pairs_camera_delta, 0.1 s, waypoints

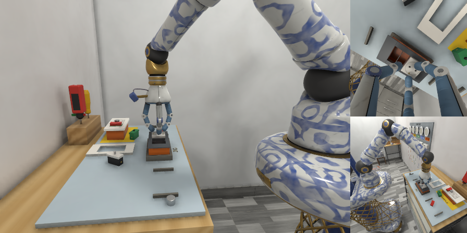R -58 41 640, 0 98 20, -18 -20 96, 31, tips 0 -24 146, 20 11 146, -21 12 146. Base. Camera 302, 1 -96 -27

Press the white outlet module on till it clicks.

position x=+2 y=+3 z=+0 rotation rx=-0.5 ry=+3.8 rz=+1.2 grip=+3 thumb thumb_x=+0 thumb_y=-1 thumb_z=+1 index index_x=+2 index_y=+1 index_z=+1 middle middle_x=-1 middle_y=+0 middle_z=+1 | base forward=+0 left=+0 turn_left=+0.0
